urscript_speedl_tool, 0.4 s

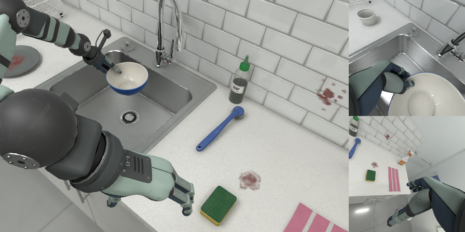R -20 384 192, 0 100 0, 99 0 11, 81, tips 13 -10 103, 18 89 104, 3 90 105, -11 90 102. L -179 711 861, 76 65 -4, 44 -55 -72, 0, tips 13 -35 103, 18 -46 105, 4 -47 104, -11 -43 102. Camera 1708, 3 74 67, 100 -4 0

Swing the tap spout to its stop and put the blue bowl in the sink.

speedl(in_tool([0.000, 0.000, 0.000, 0.00, 0.00, 0.00]), a=5) # right
rq_move(0) # right
set_thumb([0.000, 0.000, 0.000]) # right
set_index([0.000, 0.000, 0.000]) # right
set_middle([0.000, 0.000, 0.000]) # right
set_ring([0.000, 0.000, 0.000]) # right
speedl(in_tool([-0.100, -0.187, 0.075, 0.03, 0.02, -0.02]), a=5) # left
rq_move(255) # left
set_thumb([0.000, 0.000, 0.000]) # left
set_index([0.002, -0.002, 0.002]) # left
set_middle([0.000, 0.004, -0.002]) # left
set_ring([0.000, 0.000, 0.000]) # left
